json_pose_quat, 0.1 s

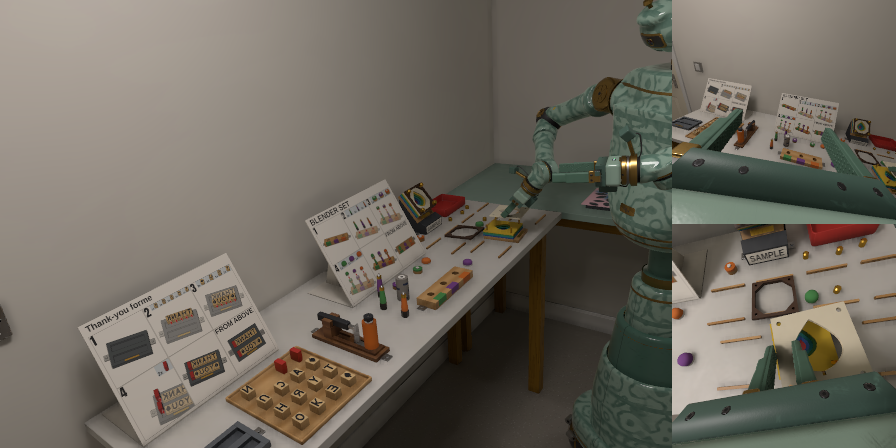R 315 -399 102, 44 -45 -77, -71 -70 0, 23. L 466 193 434, 79 -60 -7, -61 -79 -11, 110. Base. Camera 1123 1280 837, -11 -92 -37, -98 16 -12
{"right": {"position": [0.315, -0.399, 0.102], "rotation": [0.131, 0.870, -0.361, 0.309], "gripper": 0.023}, "left": {"position": [0.466, 0.193, 0.434], "rotation": [0.181, 0.679, -0.272, 0.657], "gripper": 0.110}, "base": [0.000, 0.000, 0.000]}

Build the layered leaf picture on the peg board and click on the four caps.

{"right": {"position": [0.314, -0.378, 0.087], "rotation": [0.131, 0.870, -0.362, 0.308], "gripper": 0.020}}
